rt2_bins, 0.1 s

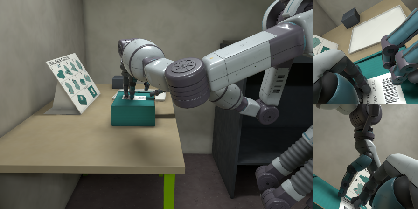R 694 -73 911, 75 14 -64, 62 17 76, 18, tips 22 39 153, 30 77 155, 5 77 154. L 783 -34 895, -2 4 -100, -47 88 5, 31, tips 21 -33 153, 30 -84 155, 6 -83 154. Base. Camera 412 1145 1217, 19 -94 -29, -98 -20 1

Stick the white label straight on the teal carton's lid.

0 123 125 131 126 134 126 208 128 126 129 128 130 128 128 131 129 128 128 128 128 128 128 184 128 128 128 128 128 128 128 128 128 128 128 128
